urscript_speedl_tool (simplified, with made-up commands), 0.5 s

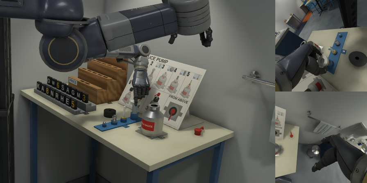R 182 154 1134, 0 100 0, 98 0 22, 96, tips 15 -12 123, 21 106 124, 4 106 125, -13 107 122, -28 104 102. L 33 493 1494, 0 100 0, -5 0 100, 32, tips 15 -14 124, 15 -79 126, 6 -43 74, -10 -40 66, -22 -39 60. Base. Camera 589, 2 29 96, 100 -8 0

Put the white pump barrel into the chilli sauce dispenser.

right: speedl(in_tool([0.000, 0.000, 0.000, 0.00, 0.00, 0.00]), a=5)
right: rq_move(0)
right: set_thumb([0.000, 0.000, 0.000])
right: set_index([0.000, 0.000, 0.000])
right: set_middle([0.000, 0.000, 0.000])
right: set_ring([0.000, 0.000, 0.000])
right: set_little([0.000, 0.000, 0.000])
left: speedl(in_tool([0.000, 0.000, 0.003, 0.00, 0.00, 0.00]), a=5)
left: rq_move(224)
left: set_thumb([0.000, -0.018, -0.001])
left: set_index([0.001, 0.018, -0.003])
left: set_middle([0.000, 0.000, -0.002])
left: set_ring([0.000, 0.000, 0.000])
left: set_little([0.000, 0.000, 0.000])
set_base([0.000, 0.000, 0.000])
